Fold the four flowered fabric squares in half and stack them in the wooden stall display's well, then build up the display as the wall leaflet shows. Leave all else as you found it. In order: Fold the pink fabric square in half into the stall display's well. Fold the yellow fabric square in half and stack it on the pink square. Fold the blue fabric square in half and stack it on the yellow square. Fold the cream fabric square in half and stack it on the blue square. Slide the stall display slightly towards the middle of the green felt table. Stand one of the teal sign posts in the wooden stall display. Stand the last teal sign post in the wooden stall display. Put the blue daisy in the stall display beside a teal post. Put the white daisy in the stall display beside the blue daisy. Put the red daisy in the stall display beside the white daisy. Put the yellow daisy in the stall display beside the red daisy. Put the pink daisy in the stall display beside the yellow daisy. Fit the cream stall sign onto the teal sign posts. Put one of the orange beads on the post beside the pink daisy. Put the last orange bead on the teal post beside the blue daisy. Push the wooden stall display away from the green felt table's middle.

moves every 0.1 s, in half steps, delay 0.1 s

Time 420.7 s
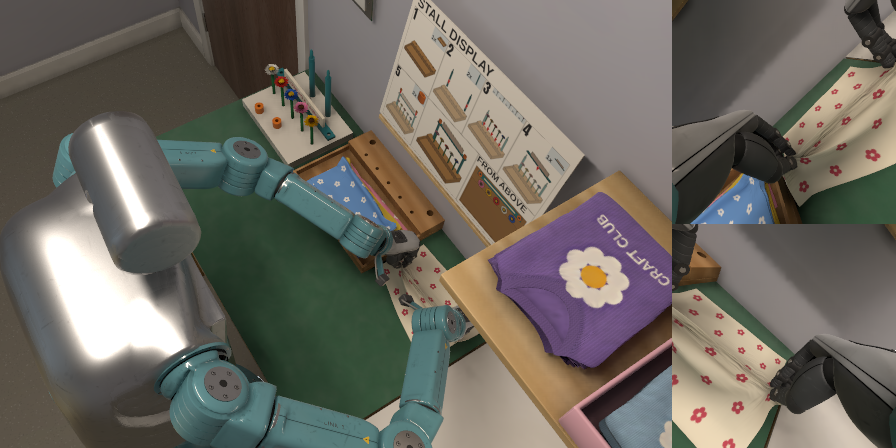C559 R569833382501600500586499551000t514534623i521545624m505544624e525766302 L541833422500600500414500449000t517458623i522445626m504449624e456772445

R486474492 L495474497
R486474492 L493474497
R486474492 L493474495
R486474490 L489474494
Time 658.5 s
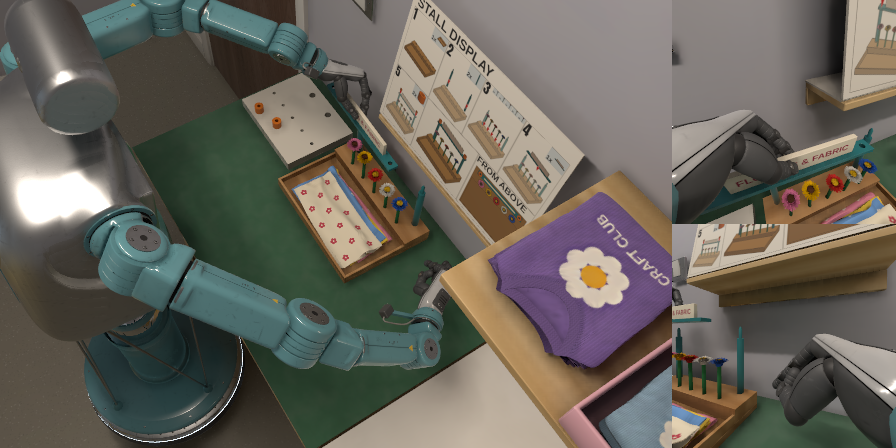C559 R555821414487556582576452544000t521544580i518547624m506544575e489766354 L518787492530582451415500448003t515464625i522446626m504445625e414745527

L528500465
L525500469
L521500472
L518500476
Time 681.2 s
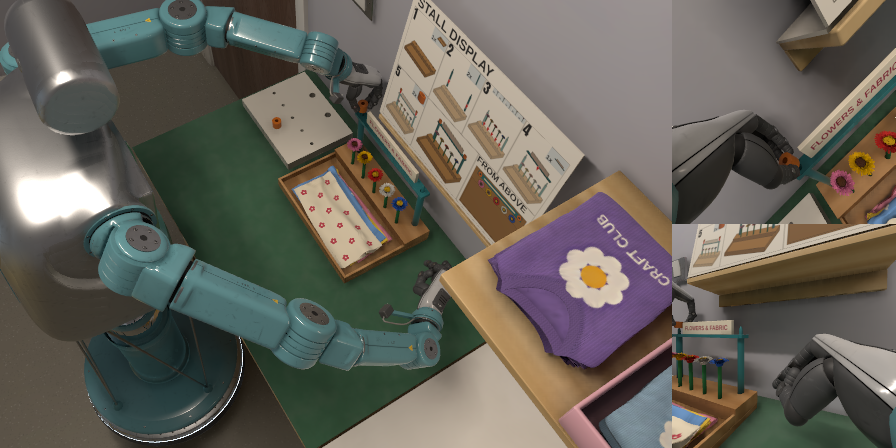C559 R555821414487555582576452544000t521544580i518547624m506544575e489766354 L521794504500600500410500457016t515468624i521438625m504437625e427740510

L500508500t500496499m500502499
L500508500t500495499m500503499
L500508500t500494499
L500508500t500493498i500504499
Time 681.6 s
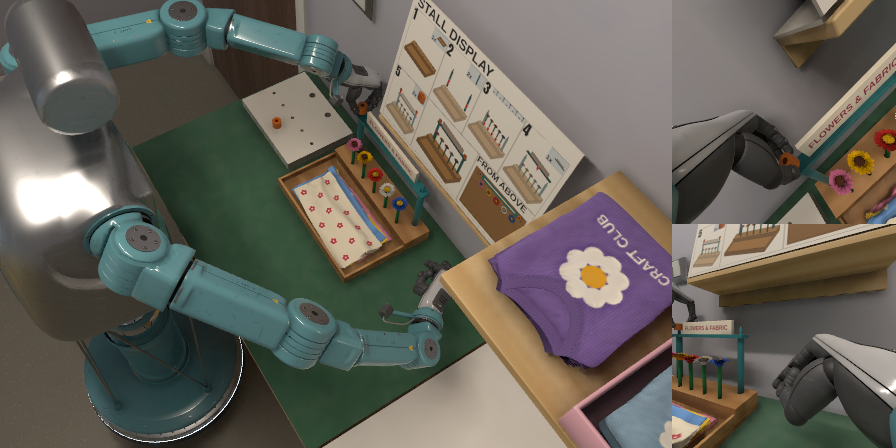C559 R555821414487555582576452544000t521544580i518547624m506544575e489766354 L521796504500600500410500457017t515469624i521438625m504437625e427741509

L500508500
L500508500i500503499
L500508500
L500506500
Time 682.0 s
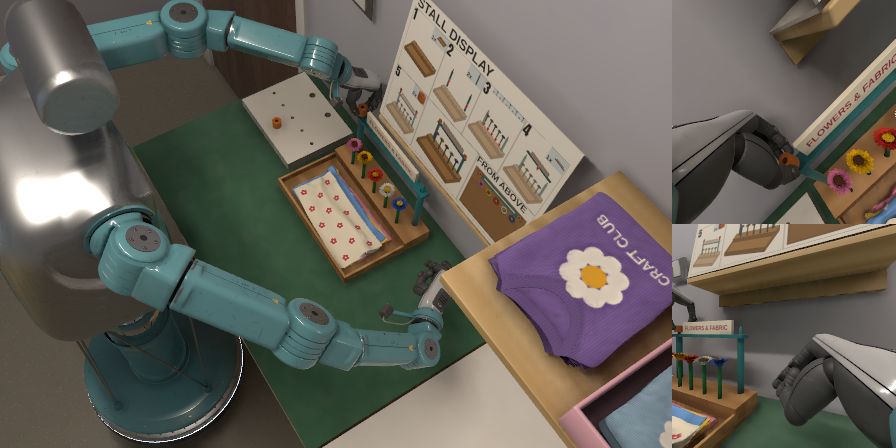C559 R555821414487556582576452544000t521544580i518547624m506544575e489766354 L521797504500600500410500457016t515468624i522438625m504437625e427742509

L500506500t501493498i499504499m500504498
L500506500t501492498
L500506500i499505499
L500504500t500491498
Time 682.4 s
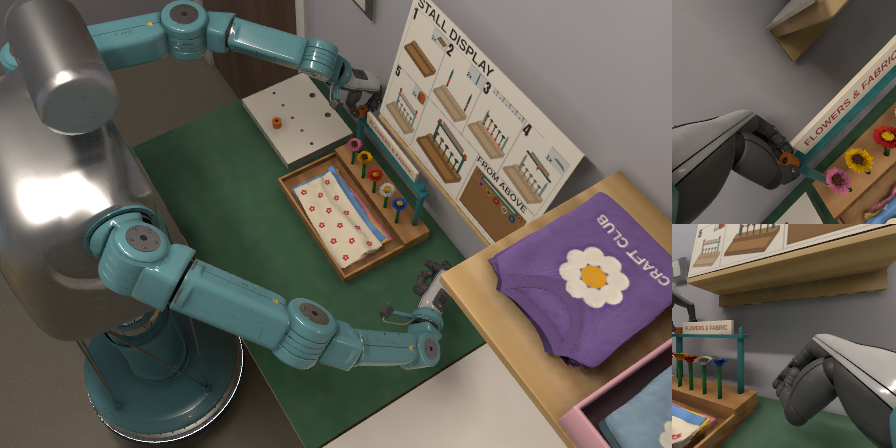C559 R555821414487556582576452544000t521544580i518547624m506544575e489766354 L521799504500600500410500457016t515468624i521438625m504437625e427743509

L500504500
L500504500
L500506500t500492498i500504499
Lt500493498m500503499
L500500500t500494498i500503499
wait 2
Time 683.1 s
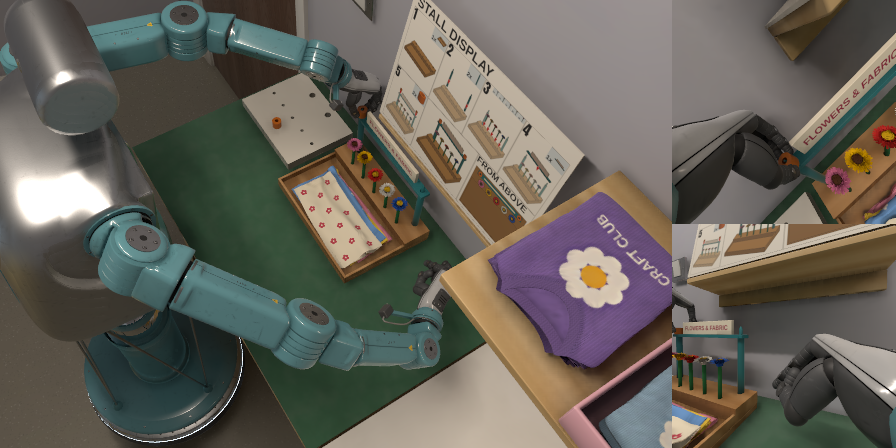C559 R555821414487556582576452544000t521544580i518547624m506544575e489766354 L521799504500600500410500457016t515468624i521438625m504437625e427743509

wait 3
Ri499501500 Lt500492498i500504499
Rt500501506i499508502
Rt498494527i497526505
Rt496471542i497542503
Rt495452536i499549498
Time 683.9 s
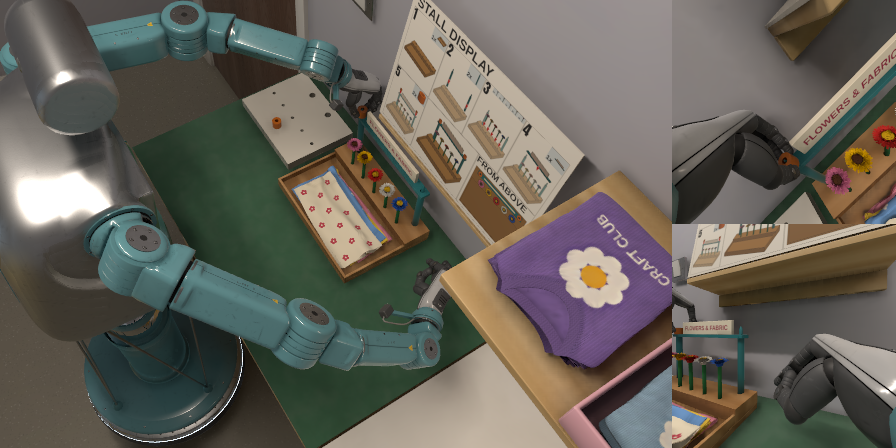C559 R555821414487555582576452544000t520543597i516561628m506544575e489766354 L521799504500600500410500457016t515468624i521438625m504437625e427743509

Rt496450517i500538495
Rt498471502
Rt499486498i500511497
hold
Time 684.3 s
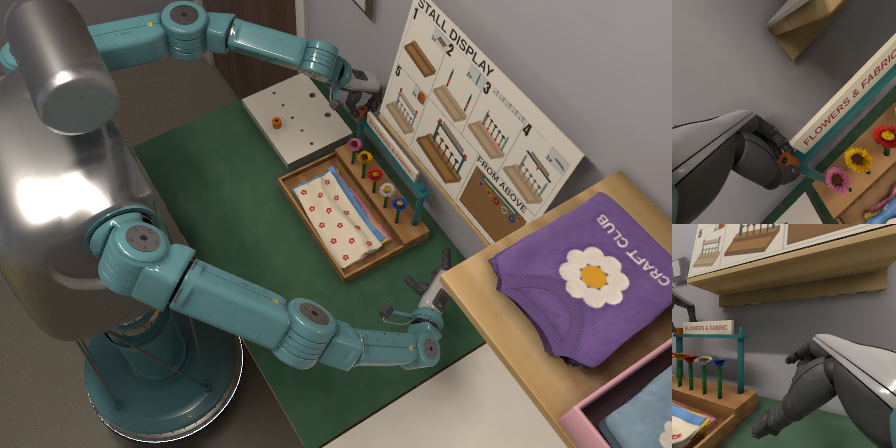C559 R555821414487555582576452544065t515493624i515602625m506544575e489766354 L521799504500600500410500457016t515468624i521438625m504437625e427743509

Rt500497499
Rt500505501i500498501 Lt500493498
R496498499500502502500t500511501i500492502 Lt500497500i500501500m500501500
R489496498500504502500t500515501i500489501 Lt500501500i500499500m500499500
R481492495499508504500t500513500i500488501 Lt500501500i500499500
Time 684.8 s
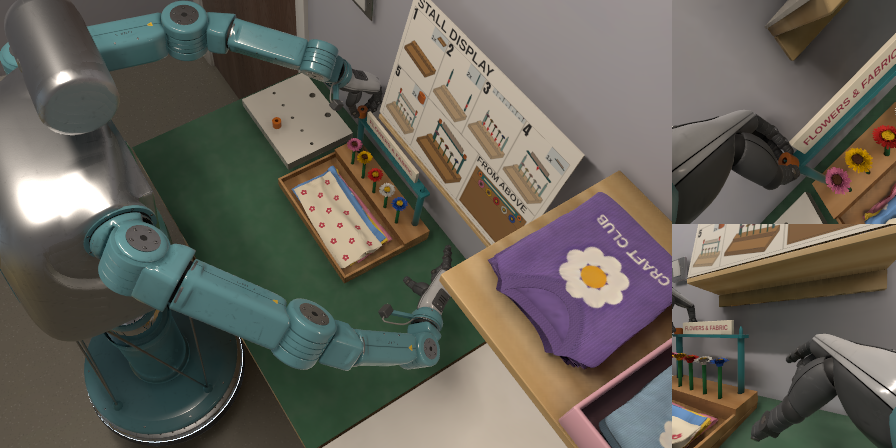C559 R554821414487555582577453544065t515494624i515603625m506544575e489765353 L521799504500600500410500457016t515469624i521438625m504437625e427743509

R473490495499510506500t500511500i500489500 Lt500502500i500498500m500498500
R465488496499512508500t500512500i500488500 L500494500t500502500i500497500m500497500
R459486497500512510500t500514500i500489500 L500488500t500505500i500495500m500495500
R453484500500516512500i500489500 L500478500
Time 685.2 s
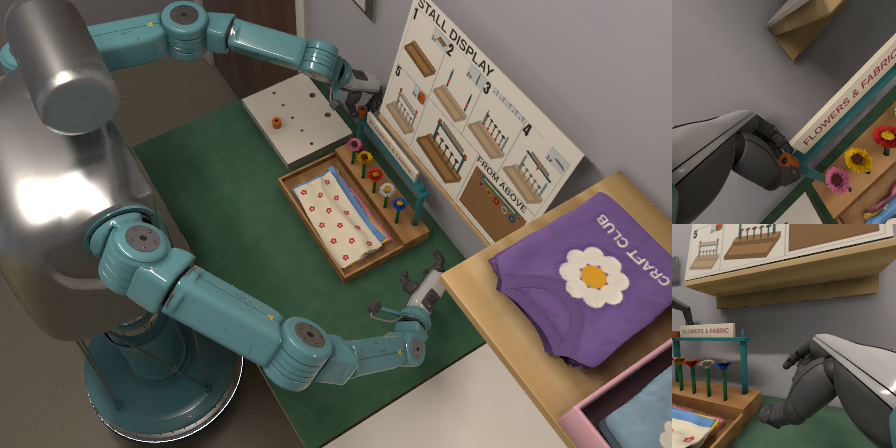C559 R549819413491555583581456538041t515509624i515587626m506544575e486760341 L521799504500600500410500457021t515471624i521436625m504435625e427743509

R446486504500518512500t500503500i500490500 L498474502i500497500
R441488512500522514500t500501500i500495500 L496468503498502498500t500502500
R441492521501522516500t500502500i500496500 L494464503i500499500
R442496531499520516500t500505499i500493499m500500499 L484466503494504499500
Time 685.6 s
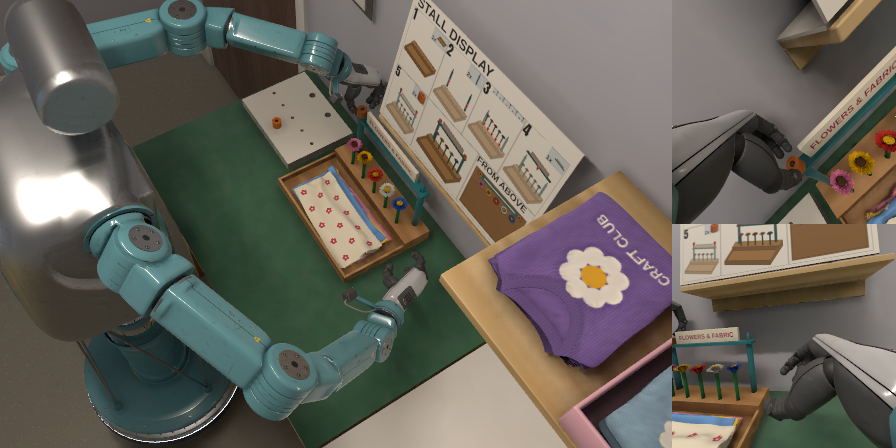C559 R539816414497555584590464526026t515518625i515575626m506543575e480756328 L520794504500600499409500458029t515475624i521432625m504431625e427740511

R445498536499520516500t500501500i500498500 L474472501491508497500
R445500542501520516500 L466478502489508496500
R442500549501520516500t500499500 L464484502487510496500
R437504558499522516500 L462488503483510497500
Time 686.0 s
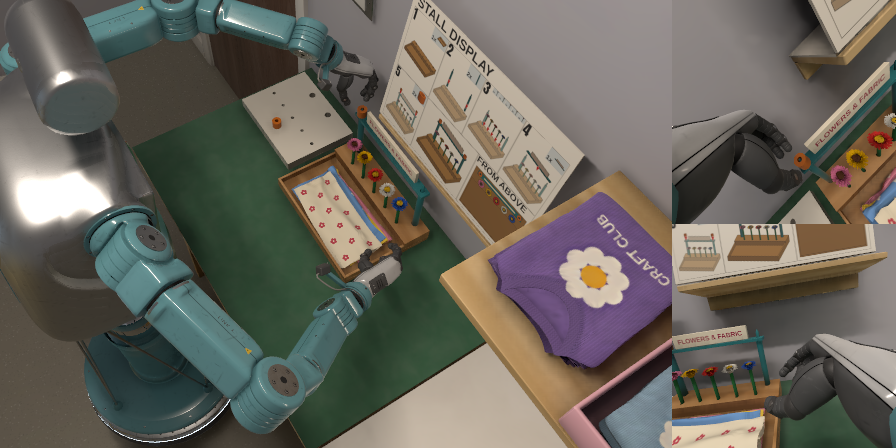C559 R528815420502555584596474514022t515521624i516572625m506543574e476757325 L517788504502600495408500461030t515476624i521431625m504431625e421738519

R433504567497524519500 L462490501483512495500
R432506573497524519500 L460492501483512495500e457504546
R433506579497524519500 L462496501485512497500
R437504580497522519500 L466496502487510496500
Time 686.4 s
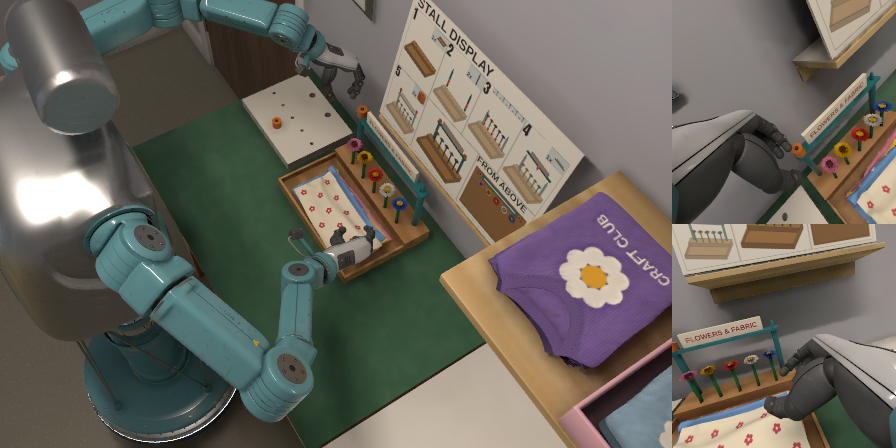C559 R513816435510556582599488496023t515520624i516573626m506543574e479762332 L507785504505598482405499469030t515476624i521431625m504431625e413739530

R446506575497518515500 L472498501487508496500
R453504569498512511500e500560569 L476498500489506498500
R455504569e485566564 L478500500489506498500
R456506573500500502500 L480498500491506497500
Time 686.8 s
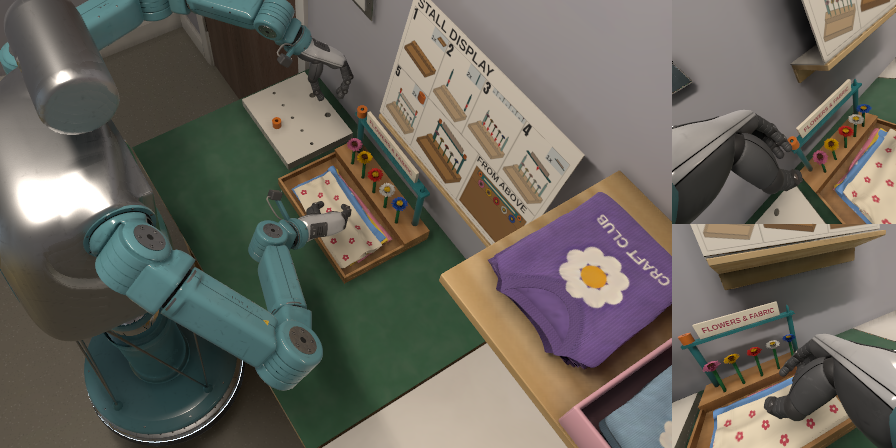C559 R501817451514559580599499483023t515520624i516573626m506543574e482774348 L501784504506596474403500475030t515476624i521431625m504431625e406741536

R455506579 L482498501493506497500
R454508581502496500500 L484500501494506499500
R451510580 L488502500494504499500
R451510580500496500500 L492502501496502499500
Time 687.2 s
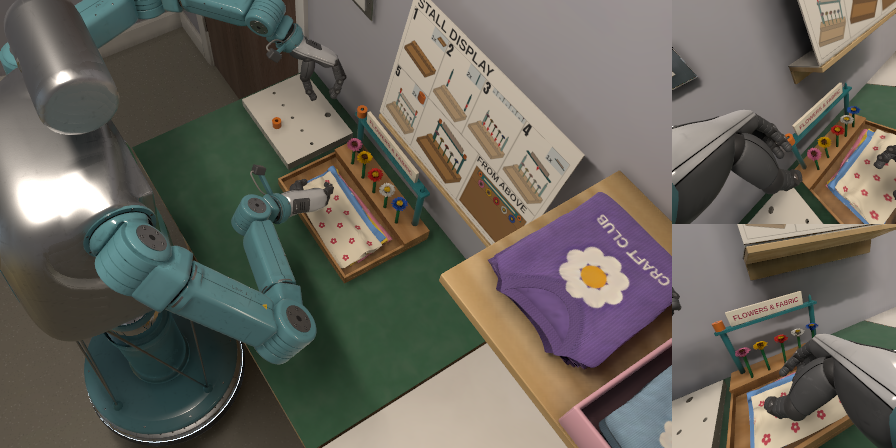C559 R492818467513559580599500484023t515520624i516573626m506543574e479784363 L497784504507595468402500480030t515476624i521431625m504431625e401743539

R451510580e480522583 L496500501
R453512579500496500500e478518581
R453514577500496500500e460528574
R453514577500496500500e436542564
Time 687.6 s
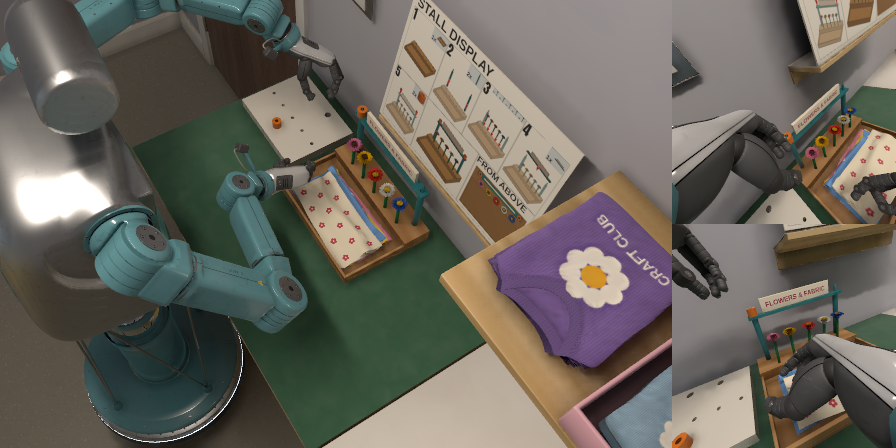C559 R483820482511559580599500486023t515520624i516573626m506543574e474790381 L496784504507594466402500481030t515476624i521431625m504431625e400743540

R454516575500496500500e434536563
R460520574500496500500e450516564
R466522571500496500500
R472524570502494500500
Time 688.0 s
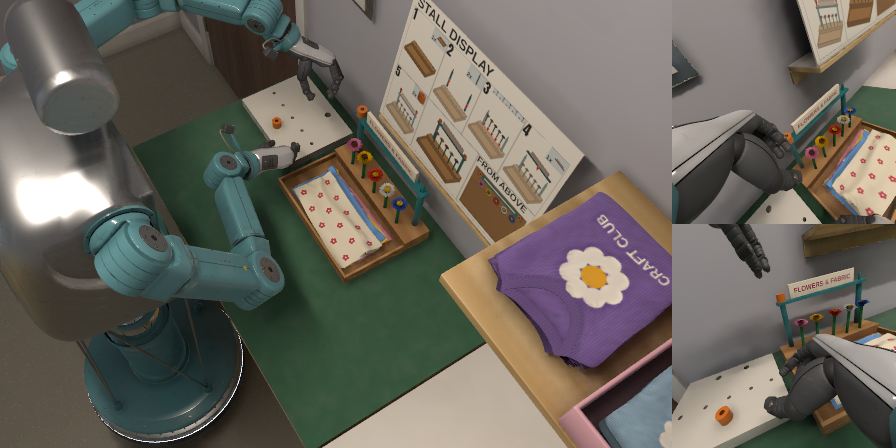C559 R472824500509559580599500489023t515520624i516573626m506543574e462796395 L496784504507594467402500481030t515476624i521431625m504431625e400743540

R477526563
R484526556500496500500e479484554
R490526548e484480549
R496526543500498500500
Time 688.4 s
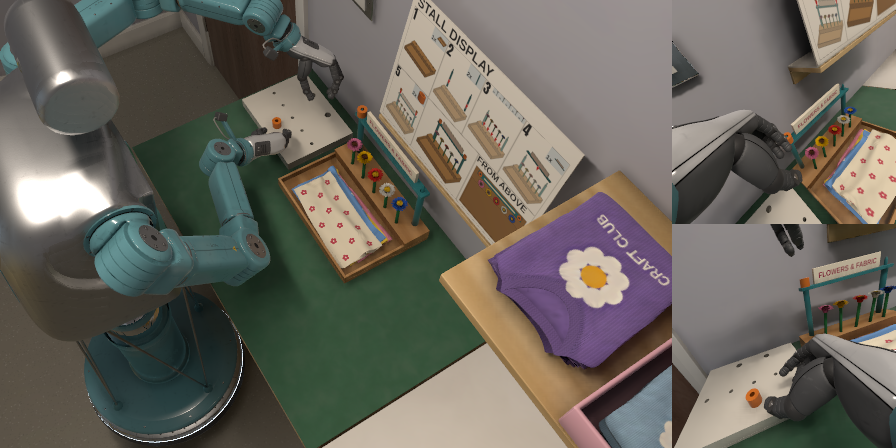C559 R467830514506559581600500492023t515520624i516573626m506543574e456795407 L496784504507594467402500481030t515476624i521431625m504431625e400743540

R498524537
R502524532
R503520526
R502516522
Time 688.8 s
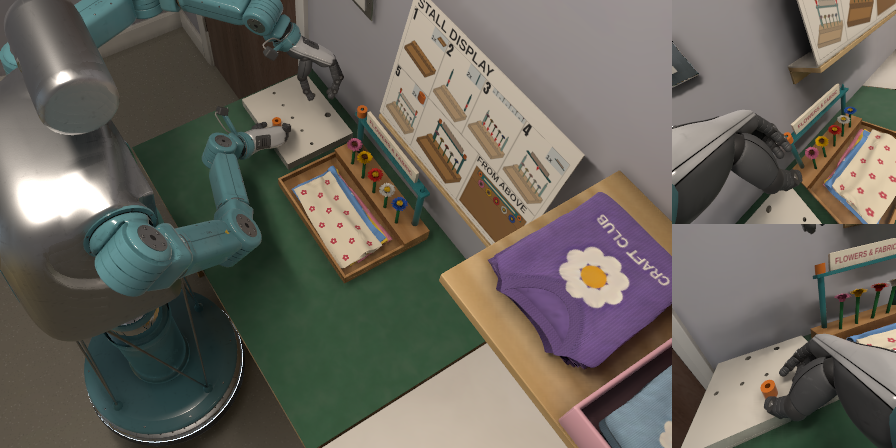C559 R466835522505559581600500493023t515520624i516573626m506543574e451792416 L496784504507594467402500481030t515476624i521431625m504431625e400743540

R501512516
R500510512
R501506508
hold
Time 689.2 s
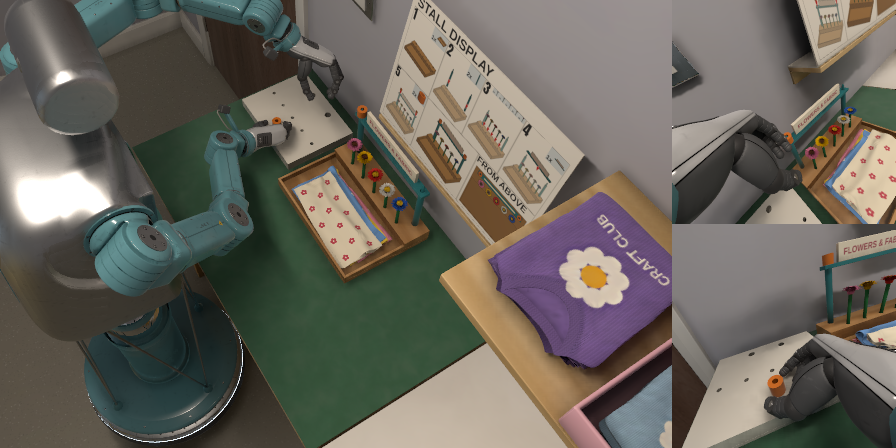C559 R466838526505559581600500493023t515520624i516573626m506543574e447790420 L496784504507594467402500481030t515476624i521431625m504431625e400743540

hold
hold
R500498500t500503501i500495500
Rt500509501i500494500
R502498500t500505500
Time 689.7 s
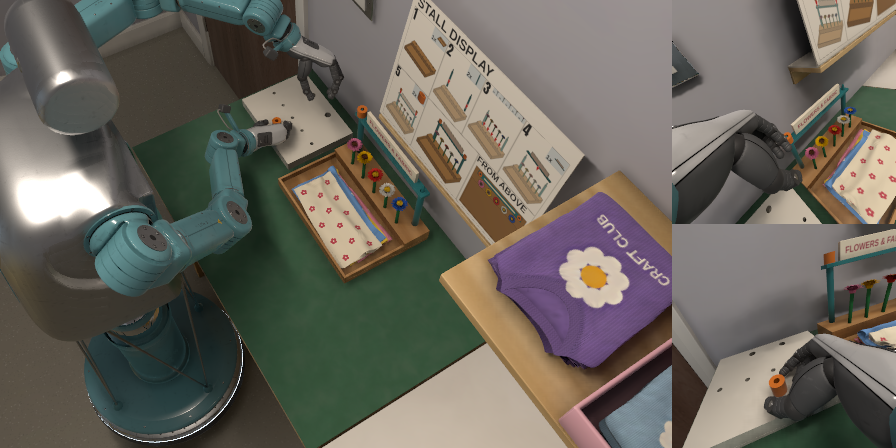C559 R467838526505559581600500493023t515520624i516573626m506543574e446789421 L496784504507594467402500481030t515476624i521431625m504431625e400743540

Rt500506500i500494500m500500501
Rt500503499i500496499m501500500
Rt500507498i500493498m500500498
Rt500501500i500498500m500501500
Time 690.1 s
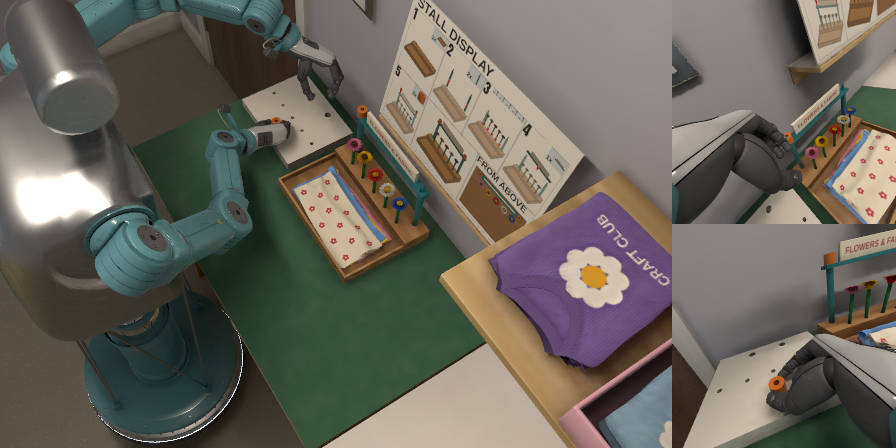C559 R467838526505559581600500493012t515528625i516565626m506543574e447789421 L496784504507594467402500481030t515476624i521431625m504431625e400743540

Rt500504499i500495499
Rt501507498i501491498m500500497
Rt501509498
Ri501491498
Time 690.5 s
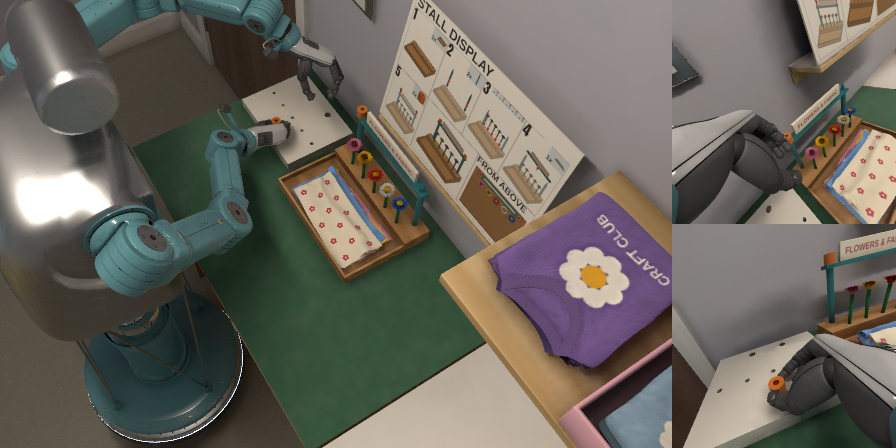C559 R467838526505559581600500493009t515529624i515563625m506544573e447789421 L496784504507594467402500481030t515476624i521431625m504431625e400743540

Rm500500497
Rm500500497
Rt500507498i501493498m500500497
Rt500505499i501495499m500500497
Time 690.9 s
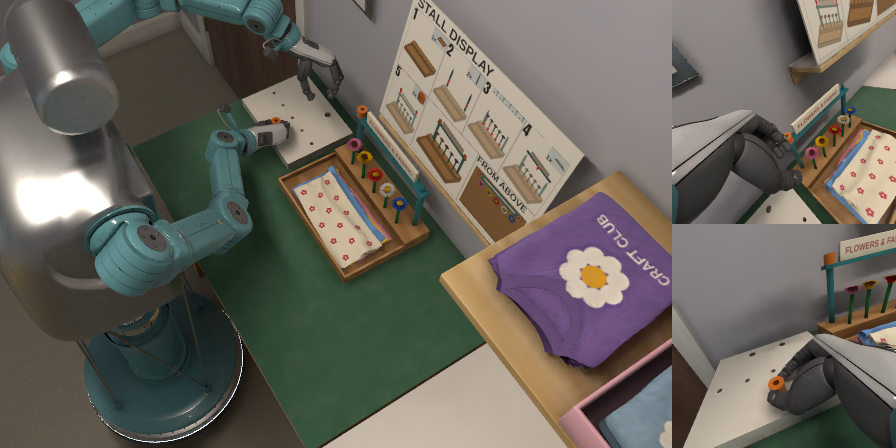C559 R467838526505559581600500493009t515529624i515563625m506544568e447789421 L496784504507594467402500481030t515476624i521431625m504431625e400743540

R500496500t500503499i500497499m500500497
R500490500m500500499
R500482500t500502500i500498499m500500501
R500474500t501504499i501496499m500500503
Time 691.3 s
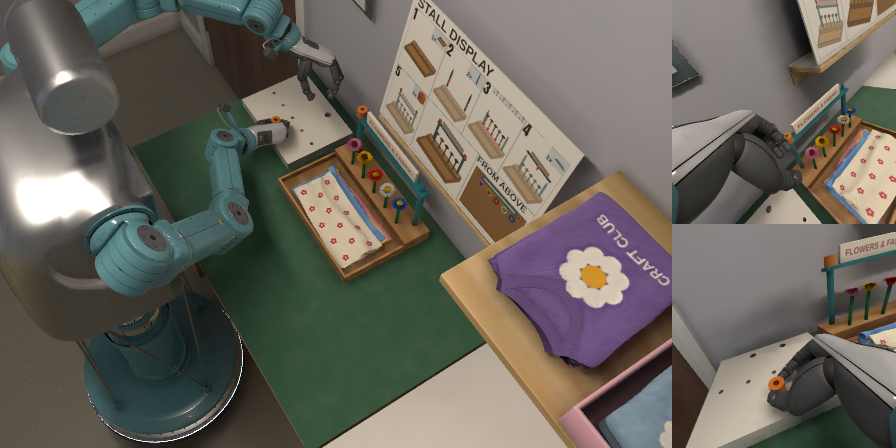C559 R467836526505559581600500493010t515529624i515563625m506544565e447790421 L496784504507594467402500481030t515476624i521431625m504431625e400743540

R502468498t501507498i501493498m500500501
R503466491t501508498i501492498m500501499e526498487
R506466477t501508498i501491497m500500497
R511464457m500500497
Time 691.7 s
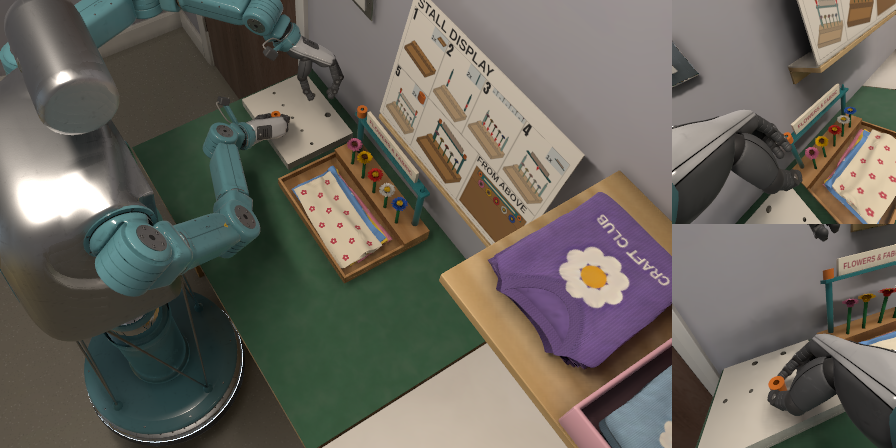C559 R467830525506559581600500493009t515530624i515563625m506544566e451789419 L496784504507594466402500481030t515476624i521431625m504431625e400743540

R518466444m500501498
R525472437502500500500t501508498m500501498e534522431
R535480433506500499500e525526424
R539486432508502499500e525520422
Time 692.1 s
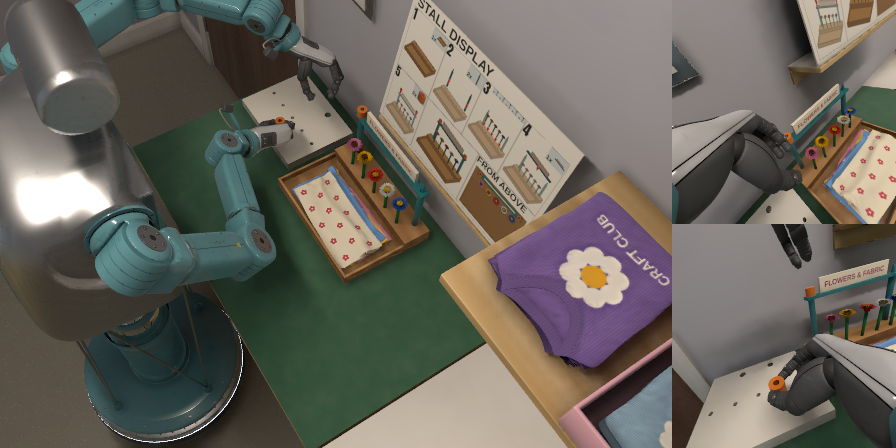C559 R472823513505558581600500493009t515530624i515563625m507545563e459793407 L496784504507594466402500481030t515476624i521431625m504431625e400743540

R541488432510504498500e529512426
R543490431510504500500
R544492429510502500500
R546492429510502498500
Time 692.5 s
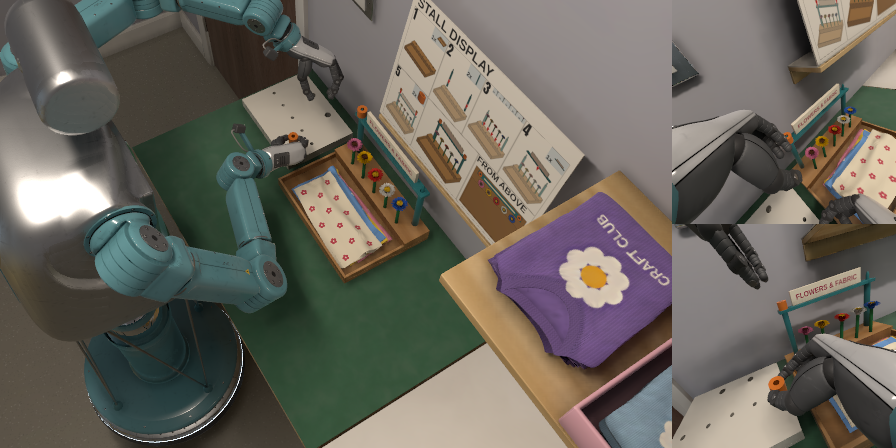C559 R479821500507553584600500491009t515530624i515563625m507545563e465796391 L496784504507594466402500481030t515476624i521431625m504431625e400743540

R546494427510504498500
R546494427512504498500
R548494426512502498500e519484422
R550496426510502500500e517478422
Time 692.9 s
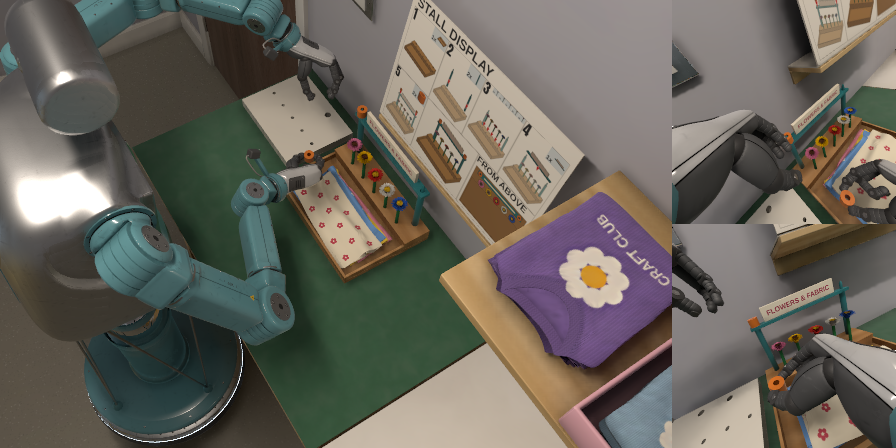C559 R490819483510546588599499489009t515530624i515563625m507545563e469795374 L496784504507594466402500481030t515476624i521431625m504431625e400743540

R548496426510504500500e511478425
R548498426510504498500
R548498426510502498500
R548498426510502498500
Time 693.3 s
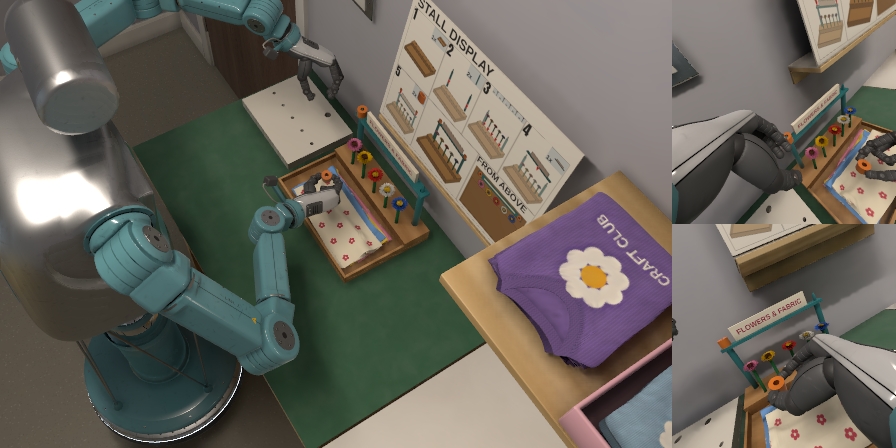C559 R501818467512539591599500487009t515530624i515563625m507545563e472791358 L496784504507594466402500481030t515476624i521431625m504431625e400743540

R550496428510502498500
R550498428508500499500e506462440
R554498425506494501500e510452439
R561498422504490499500e505448438
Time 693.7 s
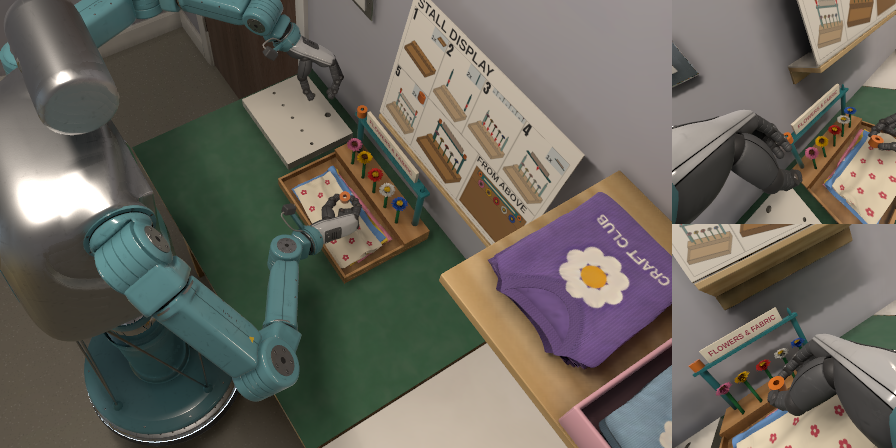C559 R511817452512533594599500487009t515530624i515562625m507545563e472784344 L496784504507594466402500481030t515476624i521431625m504431625e400743540

R568498417502486500500
R572498416502484500500
R563498430500486500500
R543500454500492500500
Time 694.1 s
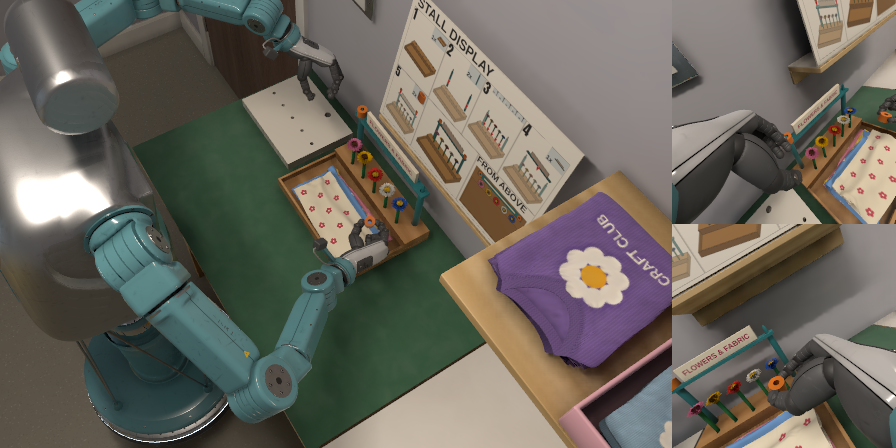C559 R525816435503532595600500497009t515530624i515562625m507545563e472774332 L496784504507594467402500481030t515476624i521431625m504431625e400743540

R527500471500494500500
R521498480502494500500
R523498480500496500500
R524504477500498500500e506494499
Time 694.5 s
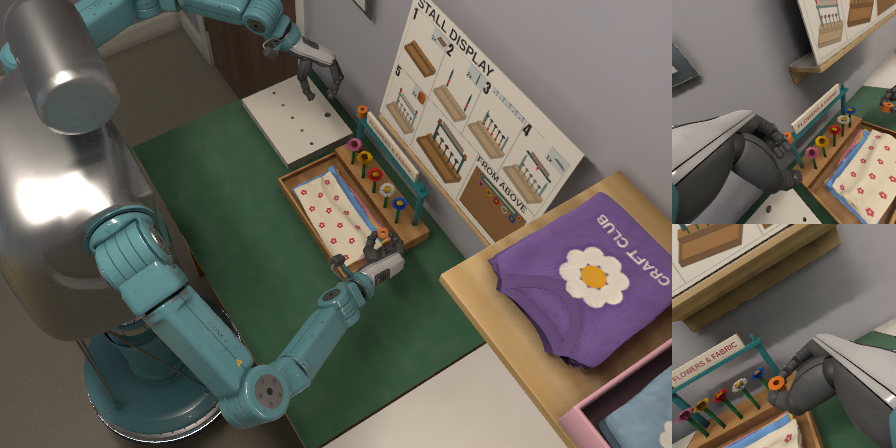C559 R530816429498531595600500502009t515530624i515562625m507545563e469775329 L496784504507594466402500481030t515476624i521431625m504431625e400743540

R530502474500494500500e535456500
R536498471502490500500e550438505
R537494471500488502500e545444510
R529496483496496503500
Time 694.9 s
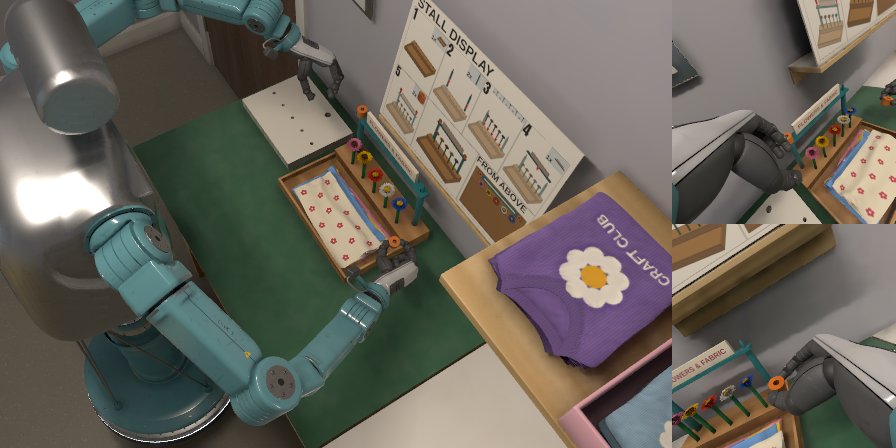C559 R538816423493531595600499507009t515530624i515562625m507545563e474769330 L496784504507594467402500481030t515476624i521431625m504431625e400743540

R520494496494504501500
R511492504494510501500
R505490507494510501500
R501490518494508501500
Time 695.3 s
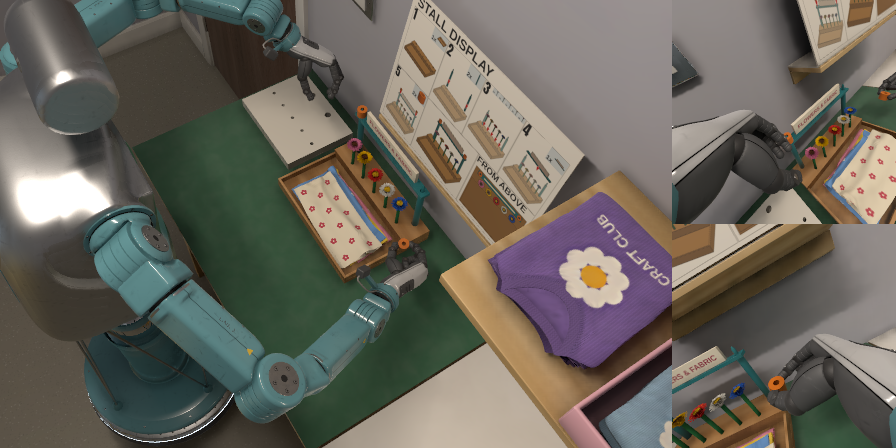C559 R541815422495534594600500505009t515530624i515562625m507545563e476767330 L496784504507594467402500481030t515476624i521431625m504431625e400743540

R502490514494510501500
R501486508492512501500
R504482499490518502500
R510476498490524502500
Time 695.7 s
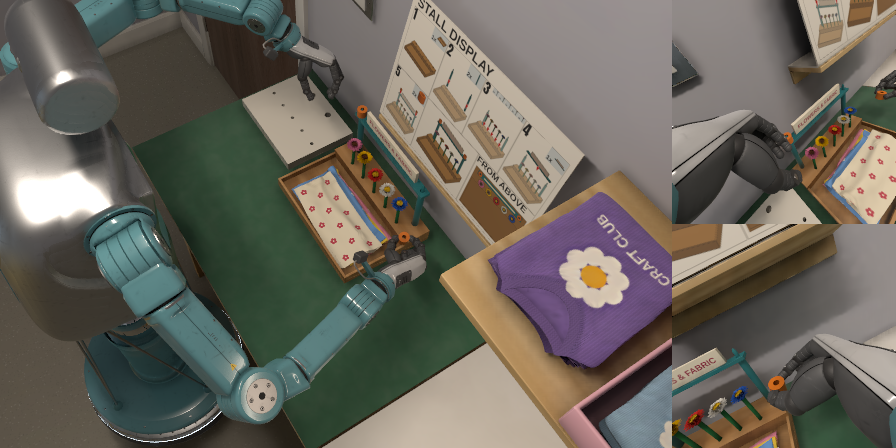C559 R542812425502540592600502497009t515530624i515562625m507545563e466781332 L496784504507594466402500481030t515476624i521431625m504431625e400743540

R511470504488526502500
R510464510488524500500
R507462515488524500500
R503464518490522502500
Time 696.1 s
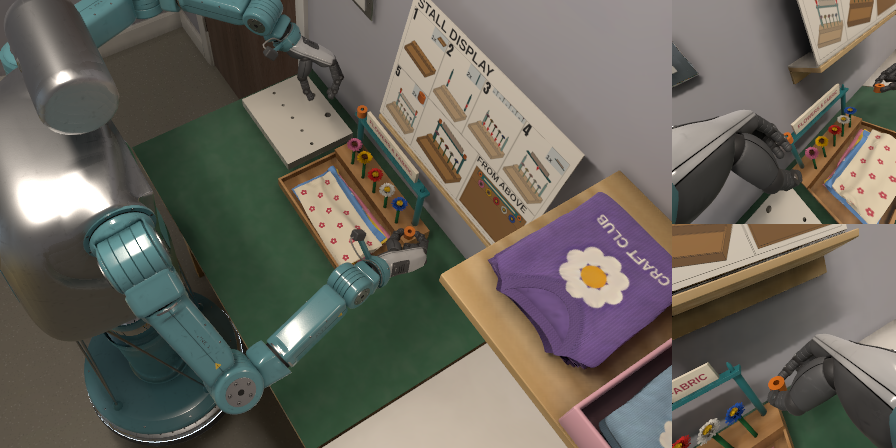C559 R544807426517548586598502480009t515530624i515562625m507545563e456795342 L496784504507594467402500481030t515476624i521431625m504431625e400743540

R502466520490520502500
R500466520490518502500
R497468519492516501500
R497472519494514499500
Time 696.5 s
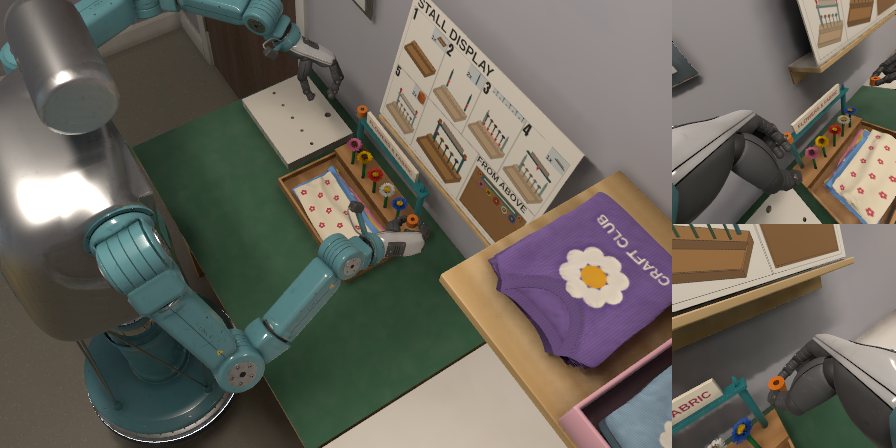C559 R544800429528554580594502466009t515530624i515562625m507545563e456800354 L496784504507594467402500481030t515476624i521431625m504431625e400743540

R497476517494510499500
R497480517494508501500
R499482514494508501500
R498484513496508501500
